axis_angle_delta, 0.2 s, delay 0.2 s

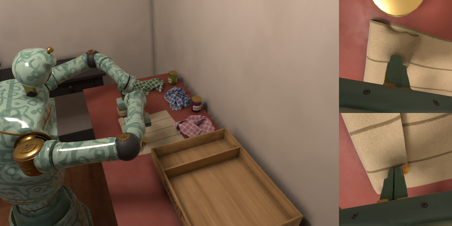R 513 -72 44, 1 -1 -100, 100 0 1, 0. L 514 88 44, 0 -1 -100, 100 -1 0, 0. Base. Camera 308 -1020 906, 28 75 -60, 93 -36 -1

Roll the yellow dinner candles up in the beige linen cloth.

right position: 0.8 0.0 -0.4; gripper: 0.5
left position: 0.7 -0.1 -0.4; gripper: 0.2
base: 0.0 0.0 0.0
